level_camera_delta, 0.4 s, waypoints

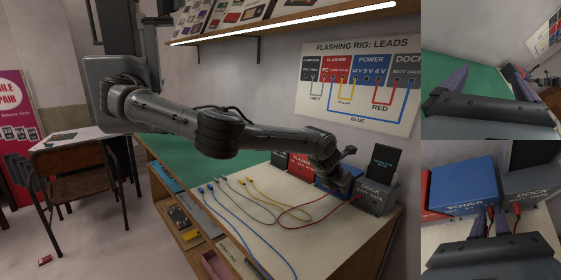R 438 427 624, 57 74 36, 53 0 -85, 21. L 68 374 1147, 99 7 -11, -6 -47 -88, 94. Base. Camera 478, -1 36 93, 100 3 0

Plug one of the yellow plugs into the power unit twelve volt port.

R470460492500477500500 L500500500 B500500500
